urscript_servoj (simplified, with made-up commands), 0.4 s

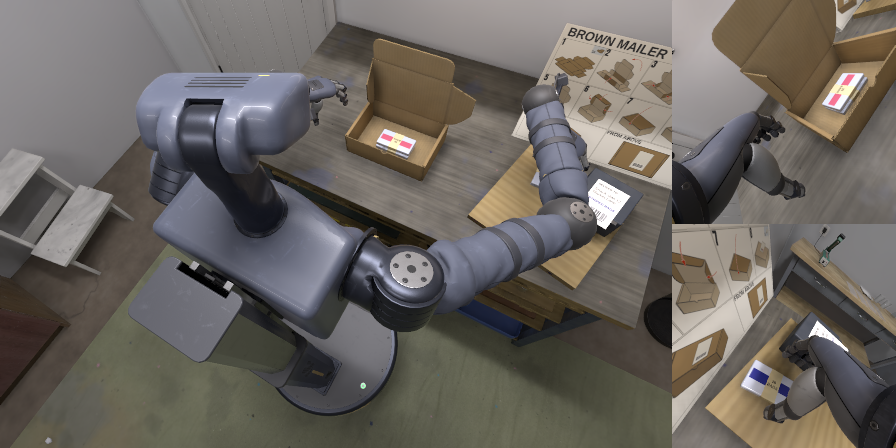R joints 73 39 -78 66 43 -100 118, 640 -408 875, 8 0 -100, -5 -100 0, 81, tips 15 -1 124, 21 94 125, 4 94 125, -12 94 122, -27 95 107. L joints 34 52 -38 125 40 -72 27, 510 195 919, 16 2 -99, -90 42 -14, 85, tips 15 3 124, 21 -97 126, 4 -97 125, -13 -97 121, -27 -94 107. Torso joints 671. Base. Camera -80 -258 1722, 32 29 -90, 49 -86 -11
right: servoj([1.2667, 0.6847, -1.3545, 1.1518, 0.7422, -1.7381, 2.0657])
right: rq_move(41)
right: set_thumb([0.015, -0.001, 0.124])
right: set_index([0.021, 0.094, 0.125])
right: set_middle([0.004, 0.094, 0.125])
right: set_ring([-0.012, 0.094, 0.122])
right: set_little([-0.027, 0.095, 0.107])
left: servoj([0.5946, 0.9030, -0.6606, 2.1875, 0.7013, -1.2517, 0.4771])
left: rq_move(29)
left: set_thumb([0.015, 0.003, 0.124])
left: set_index([0.021, -0.097, 0.126])
left: set_middle([0.004, -0.097, 0.125])
left: set_ring([-0.013, -0.097, 0.121])
left: set_little([-0.027, -0.094, 0.107])
set_torso([0.671])
set_base([0.000, 0.000, 0.0000])

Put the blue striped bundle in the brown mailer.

right: servoj([1.2279, 0.6630, -1.3564, 1.1044, 0.7230, -1.6884, 2.0717])
right: rq_move(81)
right: set_thumb([0.015, 0.007, 0.124])
right: set_index([0.021, 0.086, 0.125])
right: set_middle([0.004, 0.086, 0.125])
right: set_ring([-0.012, 0.088, 0.122])
right: set_little([-0.027, 0.089, 0.109])
left: servoj([0.5951, 0.9020, -0.6604, 2.1852, 0.7029, -1.2510, 0.4758])
left: rq_move(28)
left: set_index([0.020, -0.096, 0.126])
left: set_little([-0.027, -0.097, 0.106])
set_base([0.000, 0.000, 0.0002])
